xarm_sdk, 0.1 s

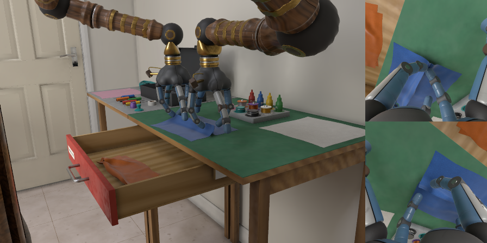R 595 186 861, 0 0 -100, 37 93 0, 195, tips 0 -139 160, 27 0 179, 0 139 161, -27 0 179. L 605 395 856, 0 0 -100, 37 93 0, 195, tips 0 139 160, 8 0 177, 0 -138 162, -11 0 179. Base. Camera -70 -560 1134, 58 78 -26, 80 -60 -3
right.set_servo_cartesian([595.4, 186.4, 860.6, -179.9, 0.2, 158.2])
right.set_gripper_position(850)
right.move_thumb(0.0, -139.0, 160.4)
right.move_index(27.3, -0.1, 178.5)
right.move_middle(0.2, 138.8, 161.4)
right.move_ring(-27.2, -0.1, 179.0)
left.set_servo_cartesian([605.1, 395.2, 856.5, -179.9, 0.1, 158.3])
left.set_gripper_position(850)
left.move_thumb(0.0, 138.8, 160.3)
left.move_index(8.3, 0.2, 177.4)
left.move_middle(-0.1, -138.2, 161.5)
left.move_ring(-10.9, -0.1, 178.7)
base.move(0.0, 0.0, 0.0)

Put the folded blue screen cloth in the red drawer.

right.set_servo_cartesian([595.2, 187.3, 855.7, -179.9, 0.2, 158.2])
right.move_thumb(0.0, -139.5, 159.8)
right.move_index(26.8, -0.1, 178.5)
right.move_middle(0.2, 139.1, 161.1)
right.move_ring(-27.1, -0.1, 178.9)
left.move_thumb(0.0, 139.0, 159.9)
left.move_index(5.1, 0.2, 176.1)
left.move_middle(-0.1, -139.0, 160.9)
left.move_ring(-5.7, 0.0, 175.7)
base.move(0.0, 0.1, 0.0)
